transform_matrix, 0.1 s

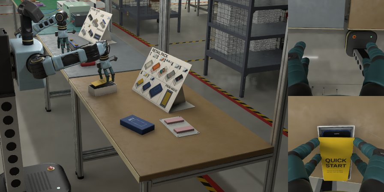R 516 10 82, 13 2 -99, 19 -98 0, 61, tips 19 -38 131, 19 40 131, -19 39 131, -19 -39 131. L 330 387 197, 0 0 -100, 0 -100 0, 112, tips 19 66 131, 19 -66 131, -19 -66 131, -19 66 131. Base. Camera -232 -2322 962, 37 85 -38, 92 -39 1
right matrix: 0.973 0.190 0.134 0.516 0.189 -0.982 0.023 0.010 0.136 0.003 -0.991 0.082; gripper: 0.061; thumb: 0.019 -0.038 0.131; index: 0.019 0.040 0.131; middle: -0.019 0.039 0.131; ring: -0.019 -0.039 0.131
left matrix: 1.000 0.000 -0.002 0.330 0.000 -1.000 -0.001 0.387 -0.002 0.001 -1.000 0.197; gripper: 0.112; thumb: 0.019 0.066 0.131; index: 0.019 -0.066 0.131; middle: -0.019 -0.066 0.131; ring: -0.019 0.066 0.131
base: 0.000 0.000 0.000

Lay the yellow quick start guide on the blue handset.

right matrix: 0.971 0.199 0.133 0.516 0.197 -0.980 0.023 0.010 0.135 0.003 -0.991 0.080; gripper: 0.046; thumb: 0.019 -0.029 0.130; index: 0.019 0.026 0.130; middle: -0.019 0.025 0.130; ring: -0.019 -0.026 0.130
left matrix: 1.000 0.000 -0.002 0.330 0.000 -1.000 -0.002 0.387 -0.002 0.002 -1.000 0.198
